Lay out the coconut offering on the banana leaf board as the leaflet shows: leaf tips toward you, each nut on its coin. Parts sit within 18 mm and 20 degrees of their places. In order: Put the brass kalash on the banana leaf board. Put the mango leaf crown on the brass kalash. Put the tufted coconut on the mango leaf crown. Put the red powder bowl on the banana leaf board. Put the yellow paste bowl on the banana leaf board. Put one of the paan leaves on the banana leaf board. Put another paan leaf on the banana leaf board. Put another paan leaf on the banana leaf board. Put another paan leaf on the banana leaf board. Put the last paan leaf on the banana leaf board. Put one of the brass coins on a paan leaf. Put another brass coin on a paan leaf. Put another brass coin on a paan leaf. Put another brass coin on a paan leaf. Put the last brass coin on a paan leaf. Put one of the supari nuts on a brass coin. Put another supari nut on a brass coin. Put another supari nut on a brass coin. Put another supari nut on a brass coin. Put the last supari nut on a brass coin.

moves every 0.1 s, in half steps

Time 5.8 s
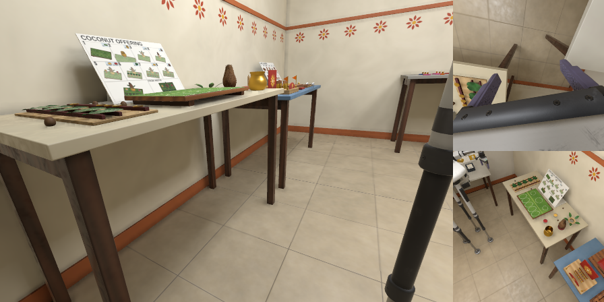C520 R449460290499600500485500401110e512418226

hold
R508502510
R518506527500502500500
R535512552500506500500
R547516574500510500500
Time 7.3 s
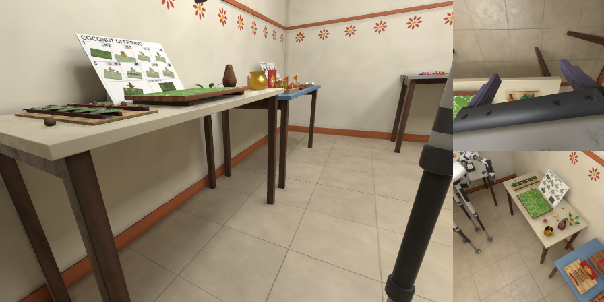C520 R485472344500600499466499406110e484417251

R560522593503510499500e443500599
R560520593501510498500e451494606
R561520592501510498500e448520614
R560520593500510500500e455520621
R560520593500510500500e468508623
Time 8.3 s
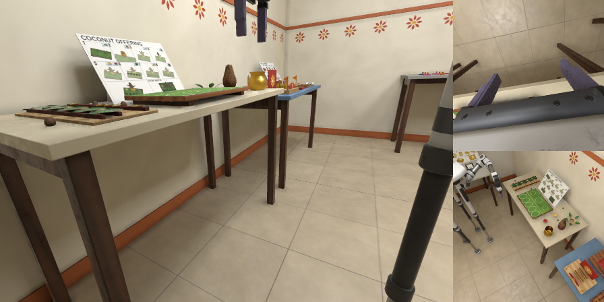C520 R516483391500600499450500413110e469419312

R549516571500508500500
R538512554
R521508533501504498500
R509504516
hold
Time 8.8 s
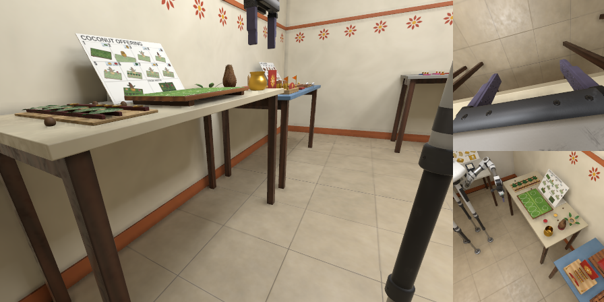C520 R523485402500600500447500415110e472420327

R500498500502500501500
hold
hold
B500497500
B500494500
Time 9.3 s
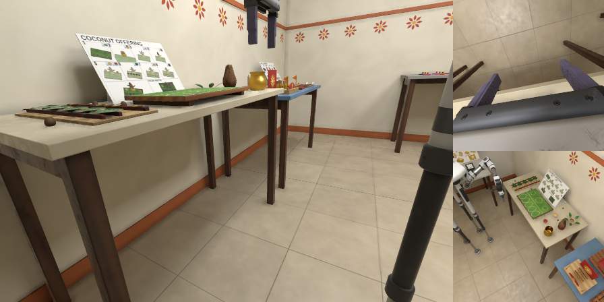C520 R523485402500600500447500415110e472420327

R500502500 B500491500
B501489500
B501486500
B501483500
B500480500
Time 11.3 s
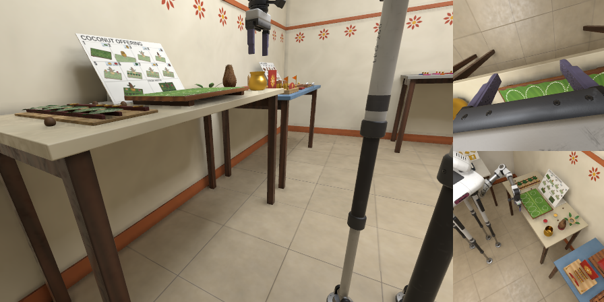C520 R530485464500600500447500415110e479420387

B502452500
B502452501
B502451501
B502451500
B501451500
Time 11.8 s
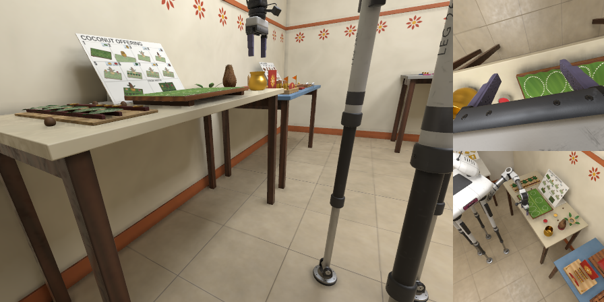C520 R533485489500600500447500415110e481420412

B501452500
B502452500
B502452500
B502453500
B502454500
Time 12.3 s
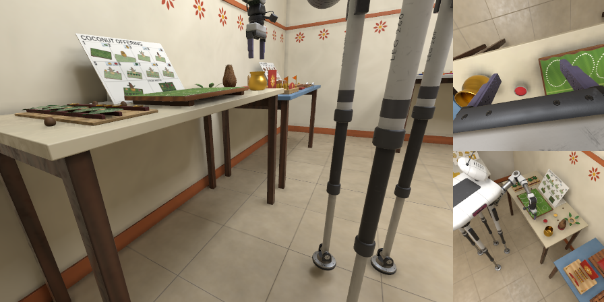C520 R536485513500600500447500415110e484420436

B502455500
B502456501
B501457500
B501459500
B501461500
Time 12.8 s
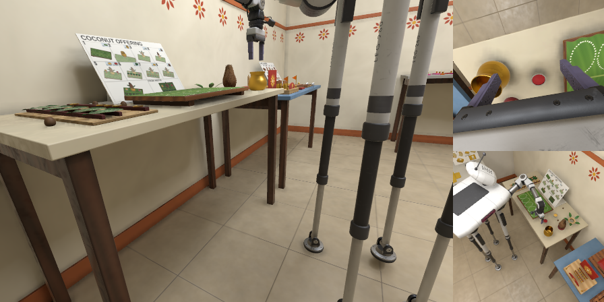C520 R538485535500600500447500415110e487420458

B502462501
B502464500
B502466500
B501469500
B501471500
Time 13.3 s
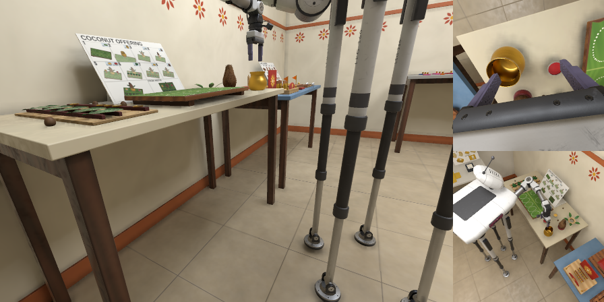C520 R540485552500600500447500415110e488420476

B501473500
B501475500
B501478500
B501481500
B500484500
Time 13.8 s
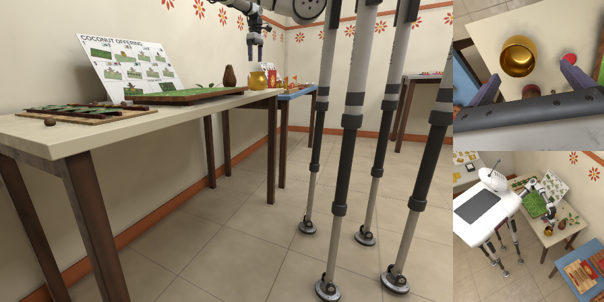C520 R541485564500600500447500415110e490420488

B500486500
B500489500
B501492500
B500495500
hold
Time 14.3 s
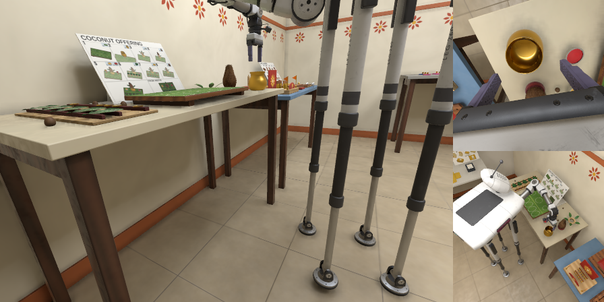C520 R542485568500600500447500415110e490420493

hold
hold
hold
hold
hold
R509522501
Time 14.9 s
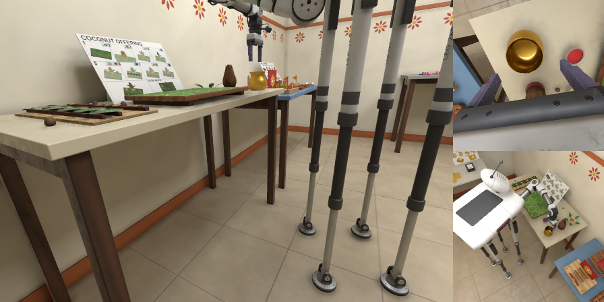C520 R542485568500600500447500415110e490420493

R515546503
R515566503
R511572502
R507562500
R504544501
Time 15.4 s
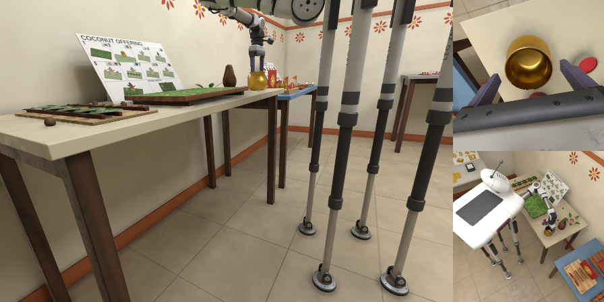C520 R544500569500600500447500415110e490427498

R502522501
hold
hold
R500498500500500500466
R500500500
hold
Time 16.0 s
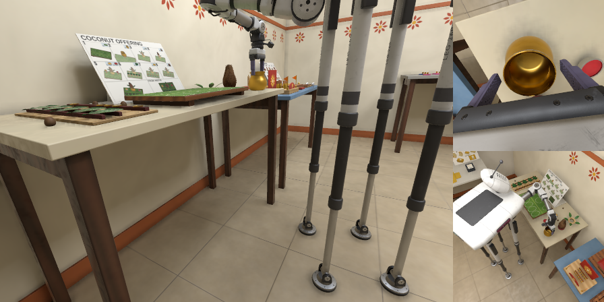C520 R545503569500600500447500415107e490428498

hold
hold
hold
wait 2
R495478497
R487456491500500500490
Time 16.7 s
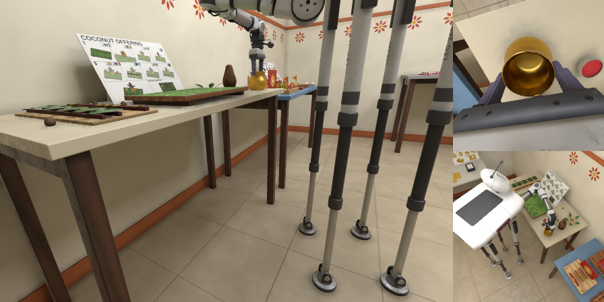C520 R544502568500600500447500415084e490428498

R464442471
R441442451
R421456435
R414470431
R409486427
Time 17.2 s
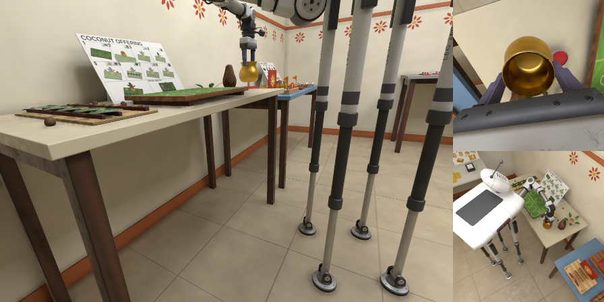C520 R529490556500600500447500415084e486423476

R409492427
R410498426
R410498426
R410498426
R409500427
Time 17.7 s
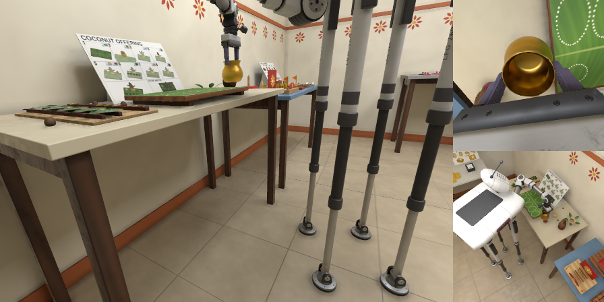C520 R508489539500600500447500415084e487425448

R411500428
R409500427
R410500426
R410500426
R412500427
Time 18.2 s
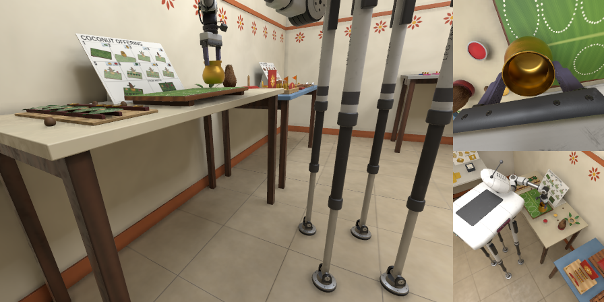C520 R485490520500600500447500415084e493429428

R411500428
R411500428500500500500
R411502428
R415502429
R421504435
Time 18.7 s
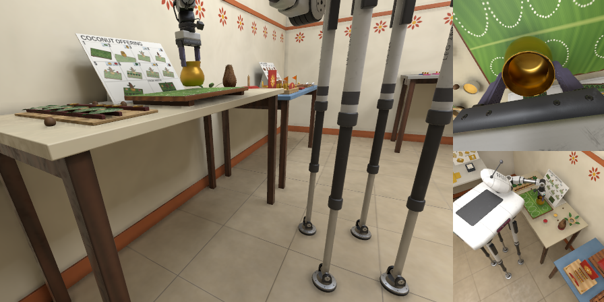C520 R460490500500600500447500415084e498433417

R436508448
R455510463
R476506482
hold
hold
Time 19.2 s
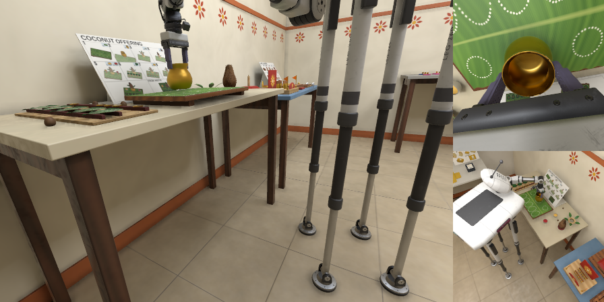C520 R449492491500600500447500415084e499435415

hold
R496506502
R492514504
R495512504
R499506502500500500522
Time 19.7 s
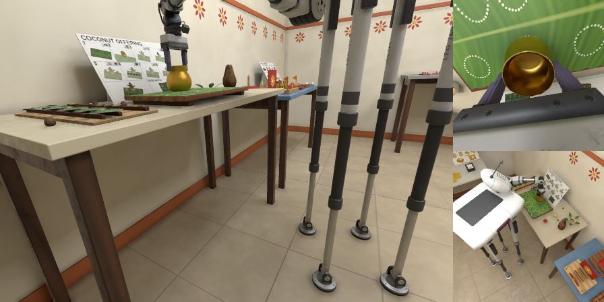C520 R449494492500600500447500415084e498436416

hold
R500502500
hold
hold
hold
hold
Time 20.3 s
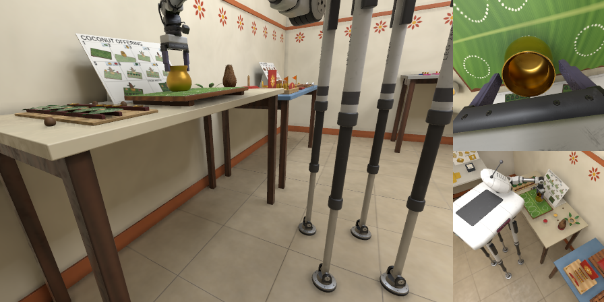C520 R449494492500600500447500415106e498436416

hold
R500478500
R501456506500498500500
R506442531500496500500
R513444564500494500500
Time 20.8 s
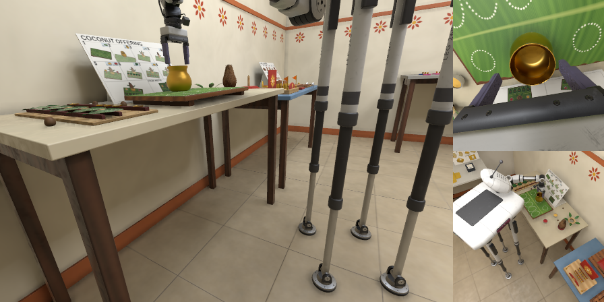C520 R449486496500600500449500414106e498432418

R518466592500492500500
R520490607500492500460
R519512612500492500460
R519518612500492500460
R522524611500492500500
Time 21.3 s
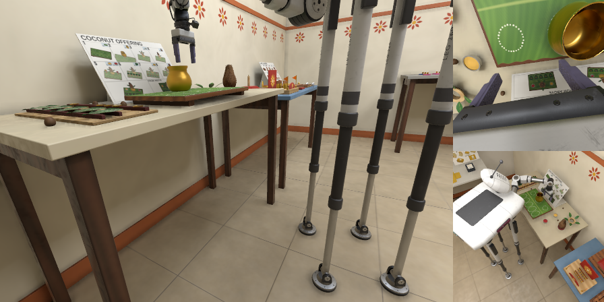C520 R454485523500600500455500411106e489430437

R523526609500492500500
R522528608500492500500
R522528608500492500460
R520528610500492500460
R522528608502492501469
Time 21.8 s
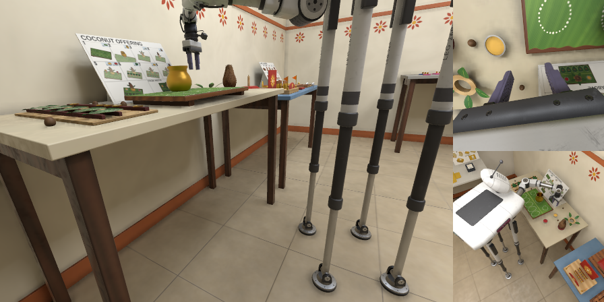C520 R460492551500600499462499408051e483433462

R522528608502490501500
R522528608500490500500
R522530611500492500500
R520530610500492500500
R522532608502492501500
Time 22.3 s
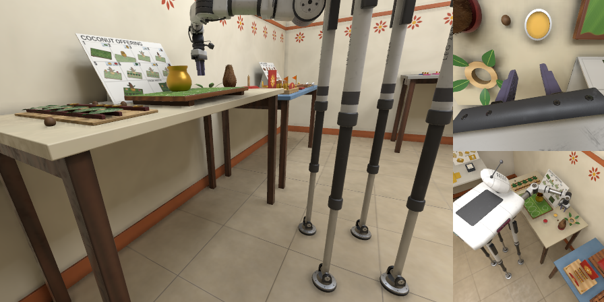C520 R465499579500600499470500405042e485438489

R521534605502492501500
R520536600502492501500
R517538590500492500500
R512538568
R509534544500496500500
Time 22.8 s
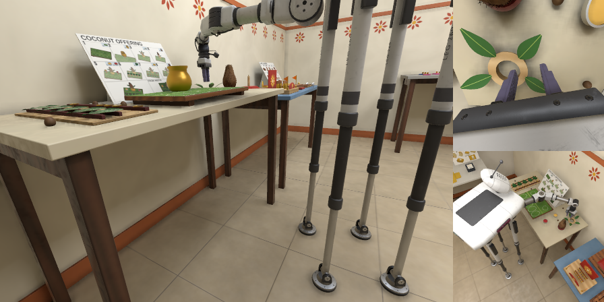C520 R470508602501600500475500403042e495445514

R503522521
hold
hold
hold
hold
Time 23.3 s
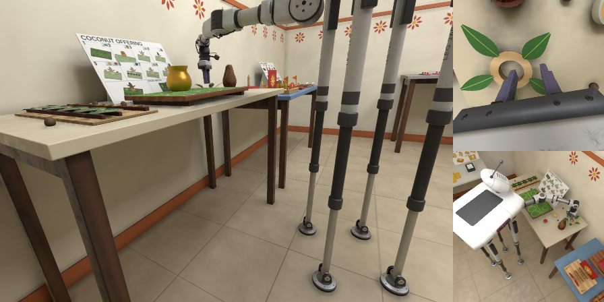C520 R470510603500600500476500403042e497447517

R494522506
R490544508500498500500
R493554507500496500500
R495542504
R499524502
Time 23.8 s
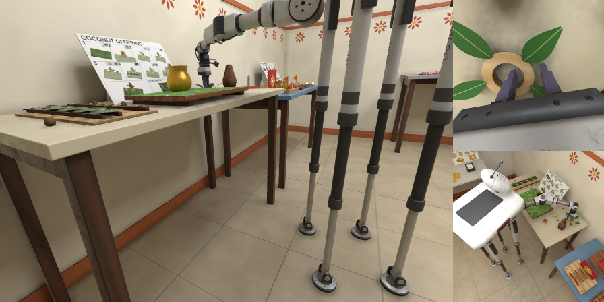C520 R468520605500600500478500403042e499452520

hold
hold
R500500500500500500469
hold
hold
hold
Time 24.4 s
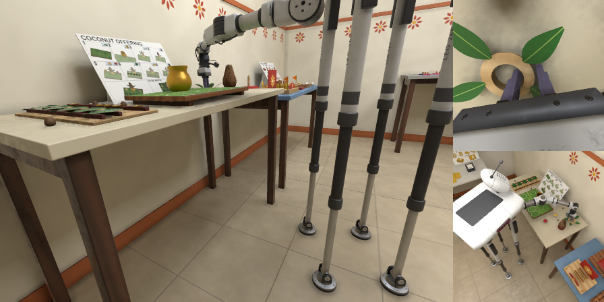C520 R468520605500600500478500403022e499452520

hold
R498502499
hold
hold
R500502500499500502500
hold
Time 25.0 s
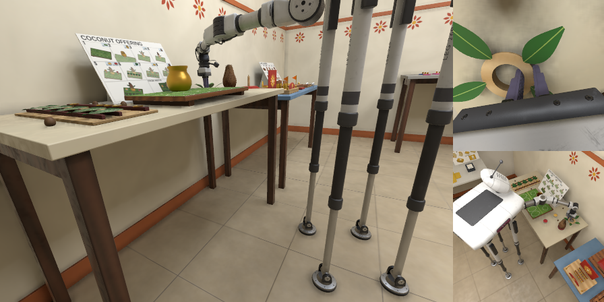C520 R468520605500600501477501403018e499452520

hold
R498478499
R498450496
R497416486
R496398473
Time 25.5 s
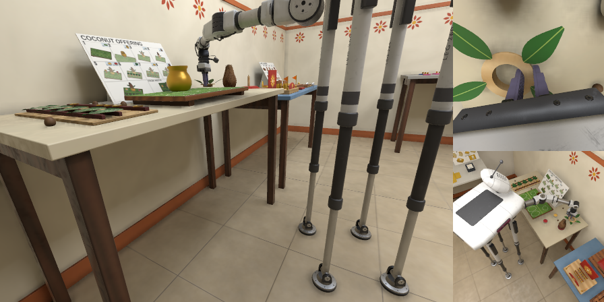C520 R468511604499600500477500403018e498447518

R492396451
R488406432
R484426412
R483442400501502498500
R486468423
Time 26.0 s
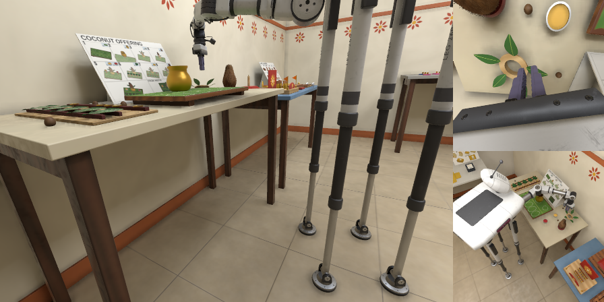C520 R466491588499600500477500403011e488434497

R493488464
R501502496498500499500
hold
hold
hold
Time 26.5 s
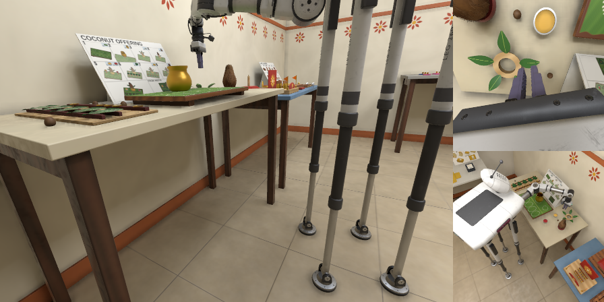C520 R464488581500600500477500403011e487433493

R496506507500506500531
R492514516500514500500
R485526526500524500500
R479534534500530500500
R477538538500534500500
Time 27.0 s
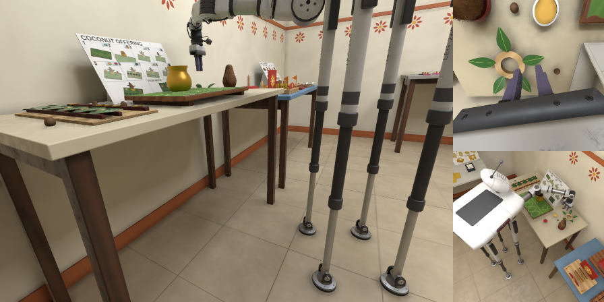C520 R461493586500600500463500407032e489437499

R476538539500536500500
R479544534501538498500
R482546531501536498500
R484550523502534501500
R489546517502530501500
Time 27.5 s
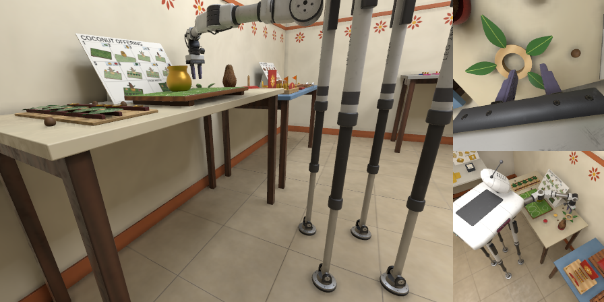C520 R456504594500600500435500424042e494444512

R494540508500524500500
R497530505500518500500
R499518502
hold
hold
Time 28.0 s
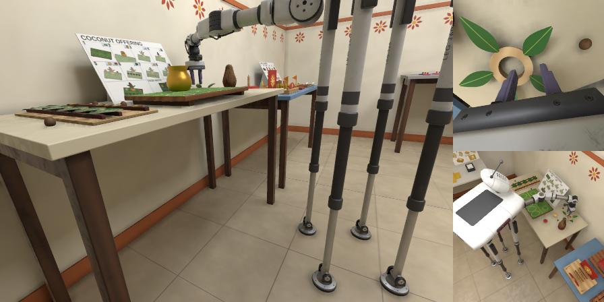C520 R455510595500600500426500433042e495448514

R502522501
R502544501
R502554501
R500542500
R500522500
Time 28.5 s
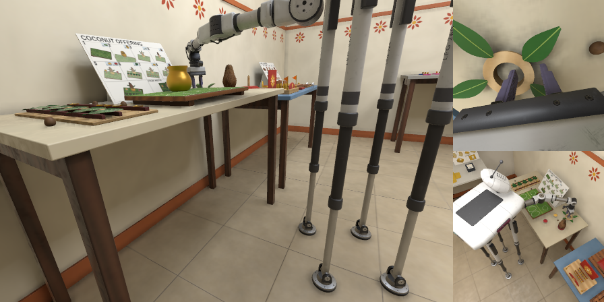C520 R455519595500600500426500433042e496452515

hold
hold
R500500500500502500469
hold
hold
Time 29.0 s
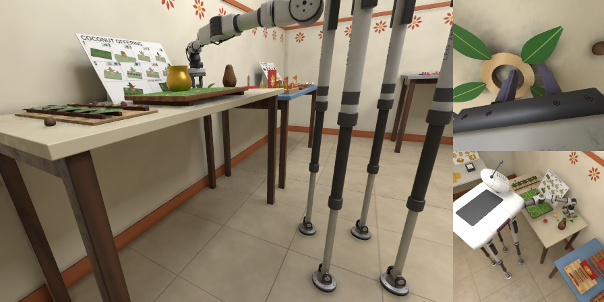C520 R455520595500600500425500434041e496453515

hold
hold
hold
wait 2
R499478497500496500500
R500450493500494500500
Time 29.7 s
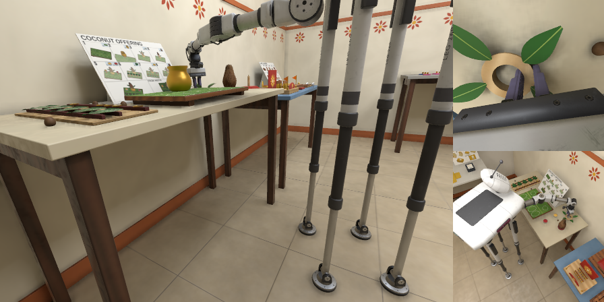C520 R455519595500600500426500433019e496452515

R501420477502490501500
R507408457500488500500
R509412429500486500500
R512426410500484500500
R514444396500484500500
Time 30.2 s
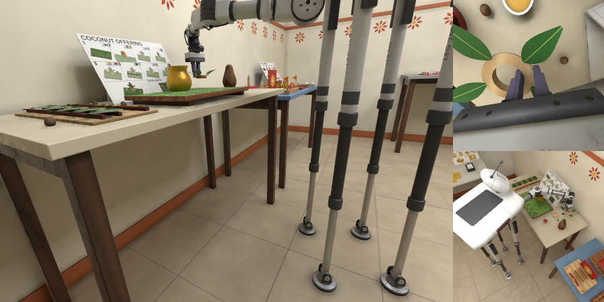C520 R457499582499600501434500425019e487440496

R517458389498484499500
R516468386499484497500
R514474382499484497500
R508476380498484499500
R505478381498484499500
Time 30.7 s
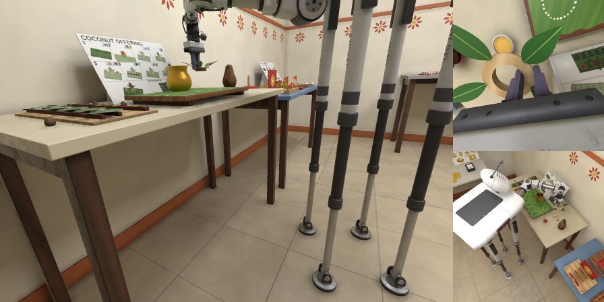C520 R461491553499600500445500417019e483433465

R498478381500484500500
R493478380500484500500
R486478380499484497500
R482478382499484497500
R477478383498484499500
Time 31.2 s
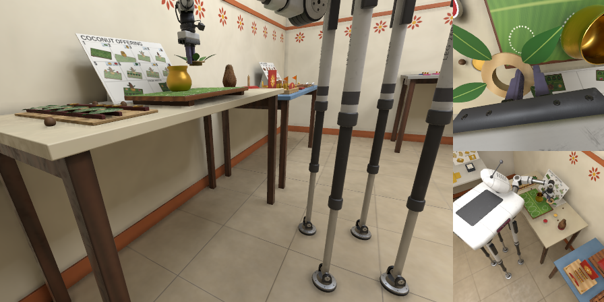C520 R459486523500600501457501410019e489430437

R473480386500484500500
R468482385500484500500
R467486387500484500500
R470496391498486499500
R473508400498486499500
